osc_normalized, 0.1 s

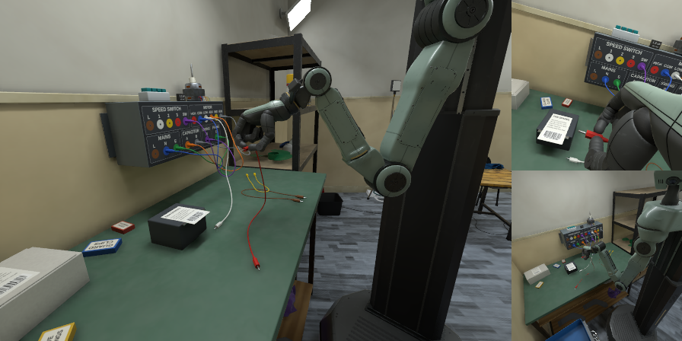R 424 -372 1045, 41 -9 -91, 20 -96 18, 0, tips 23 42 128, 25 66 131, 8 54 76, -13 52 67. Base. Camera 868 90 1173, -69 -67 -28, -69 73 -3

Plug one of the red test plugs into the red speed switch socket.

[-0.010, -0.081, 0.049, -0.008, -0.030, -0.180, 1.00, 0.000, 0.000, 0.000, 0.000, 0.000, 0.000, 0.000, 0.000, 0.000, 0.000, 0.000, 0.000, 0.000, 0.000, 0.000]
